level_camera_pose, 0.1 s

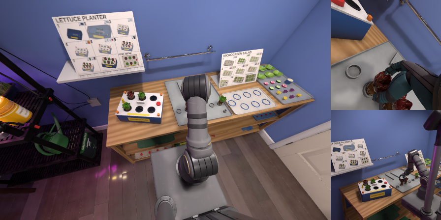R 185 690 538, 0 100 0, -26 0 96, 51, tips 13 8 105, 20 70 105, 5 71 105. Base. Head -13 55. Camera 1516, 0 82 58, 100 0 0
R546672385500600500474500596051t500500500i500500500m500500500 B500500500 E500500

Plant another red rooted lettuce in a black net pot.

R546670385500600500474500596036t500510500i499492500m500495499
